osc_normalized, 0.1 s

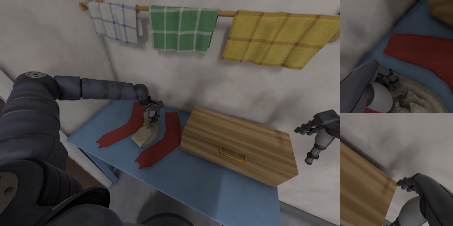R 500 -259 233, 0 0 -100, 100 0 0, 96, tips 15 -12 123, 21 106 124, 4 106 125, -13 107 122, -28 104 102. L 516 323 41, -33 4 -94, -94 12 33, 15, tips 15 -32 125, 21 -62 125, 4 -62 125, -12 -62 122, -28 -64 109. Base. Head 25 45. Camera 124 34 589, 64 30 -71, 42 -91 0

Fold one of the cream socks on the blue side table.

[0.000, 0.000, 0.000, 0.000, 0.000, 0.000, -1.00, 0.000, 0.000, 0.000, 0.000, 0.000, 0.000, 0.000, 0.000, 0.000, 0.000, 0.000, 0.000, 0.000, 0.000, 0.000, 0.031, 0.003, 0.025, -0.011, -0.019, 0.006, 0.70, 0.000, 0.000, 0.000, 0.000, 0.000, 0.000, 0.000, 0.000, 0.000, 0.000, 0.000, 0.000, 0.000, 0.000, 0.000, 0.000, 0.000, 0.000, 0.000, 0.000]
